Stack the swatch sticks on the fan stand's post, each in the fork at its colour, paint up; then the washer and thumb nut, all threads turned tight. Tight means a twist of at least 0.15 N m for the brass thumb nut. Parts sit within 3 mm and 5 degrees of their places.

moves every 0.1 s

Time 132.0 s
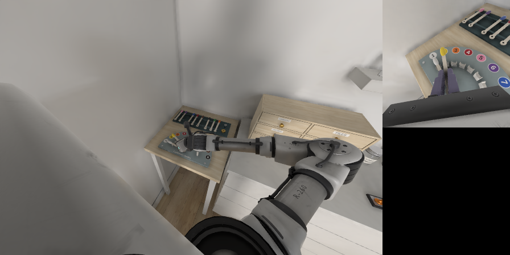C544 R486646364456568558579500561009e587575292

R499506501
R499505501
R500506501
R500506500
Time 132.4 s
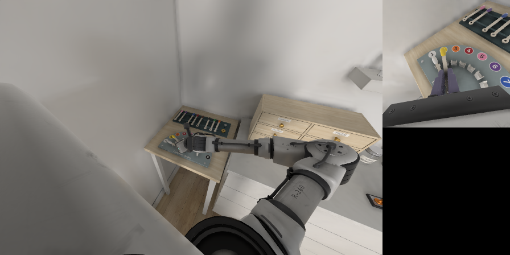C544 R485648364456569558579500561009e587577293

R500507500
R500507500
R500506500
R500506500
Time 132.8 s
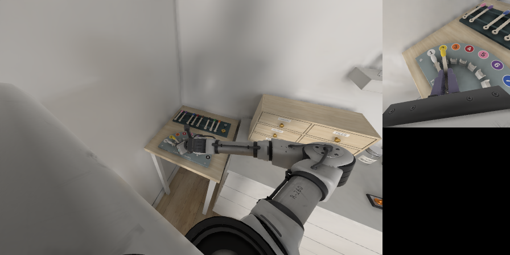C544 R486651364456568558579500561009e588580293

R500506500
R500505500
R500504500
hold
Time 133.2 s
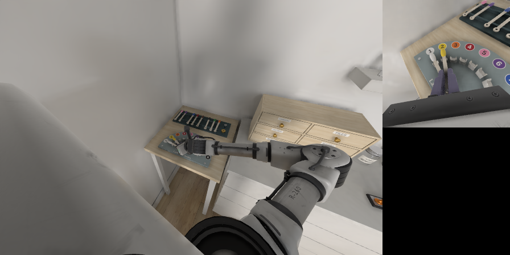C544 R486653364456568558579500561009e588582293

hold
hold
R500500500500500500510
hold
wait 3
